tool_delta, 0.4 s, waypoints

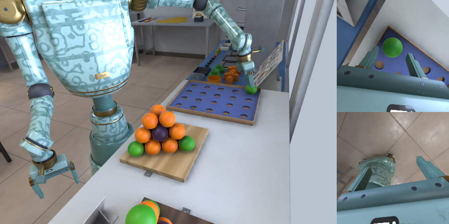R -437 618 516, 0 100 0, -87 0 -50, 110. L 374 459 978, 30 95 0, -5 1 -100, 68. Base. Camera 1385, -3 53 85, 100 6 0

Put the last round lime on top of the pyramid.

R500500500 L500498545500500500500 B500500500
